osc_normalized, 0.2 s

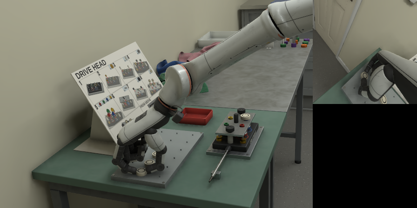R 663 -129 14, 0 -1 -100, 100 4 0, 9, tips 24 44 154, 25 88 155, 9 61 98, -14 57 88, -30 56 79. Base. Camera 444 875 599, 15 -93 -35, -99 -12 -9

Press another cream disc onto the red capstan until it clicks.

[-0.024, -0.019, 0.130, 0.000, 0.000, 0.000, 1.00, 0.000, 0.000, 0.000, 0.000, 0.000, 0.000, 0.000, 0.002, -0.013, 0.001, 0.006, -0.015, -0.006, 0.005, -0.007, 0.000, 0.000, 0.000]
